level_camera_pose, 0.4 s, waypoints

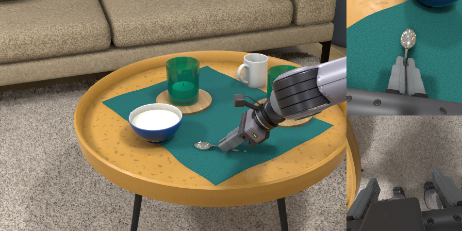R 639 564 1256, 0 100 0, 97 0 24, 94. L 113 698 1044, -68 70 20, 22 -7 97, 6. Camera 1135, -2 50 87, 100 4 0
R660641564500600500597500524094 L528675511432570520522493597006

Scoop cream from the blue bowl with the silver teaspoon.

L528674511432570520522493597006
